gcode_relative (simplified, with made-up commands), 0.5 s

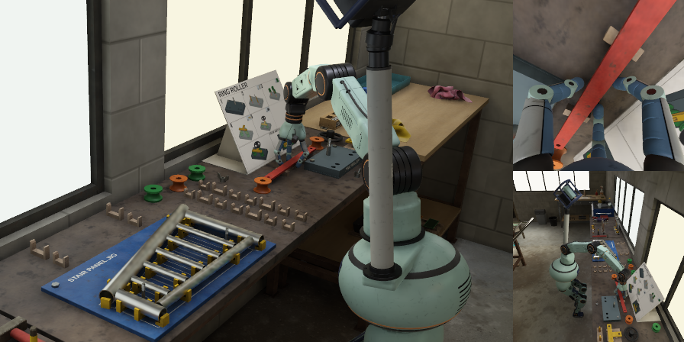R 466 -447 842, 0 1 -100, 100 4 0, 50, tips 0 -33 147, 28 16 147, -29 16 147. Base. Camera -490 1555 1707, 44 -81 -38, -86 -50 7

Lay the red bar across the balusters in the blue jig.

G91 G1 X0.0 Y0.0 Z-0.6 A0.0 B0.0 C0.0 S25.1
M100 (thumb) 0.0 11.0 -0.9
M100 (index) -10.9 -6.2 -1.5
M100 (middle) 10.9 -6.3 -1.5
